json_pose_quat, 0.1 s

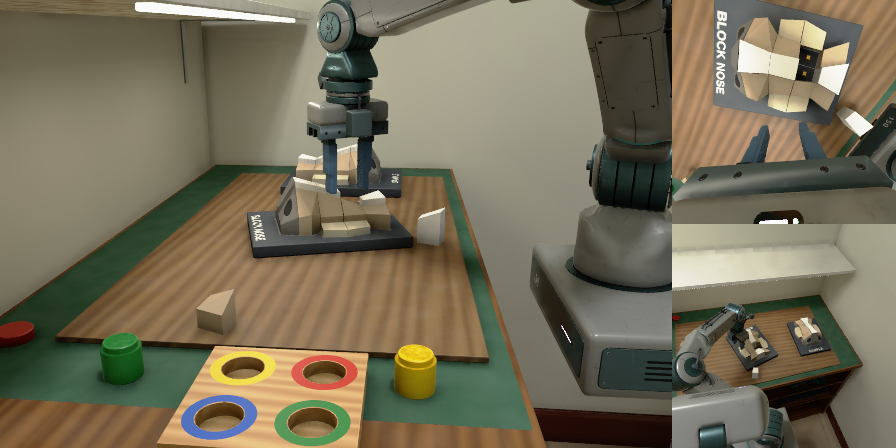R 484 28 118, 1 -3 -100, -85 -53 1, 42. Base. Camera 409 924 334, 10 -95 -30, -99 -10 0
{"arm": {"position": [0.484, 0.028, 0.118], "rotation": [0.011, 0.875, -0.484, 0.013], "gripper": 0.042}, "base": [0.000, 0.000, 0.000]}

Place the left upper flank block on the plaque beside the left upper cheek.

{"arm": {"position": [0.508, 0.087, 0.110], "rotation": [0.006, 0.903, -0.429, 0.015]}, "base": [0.000, 0.000, -0.001]}
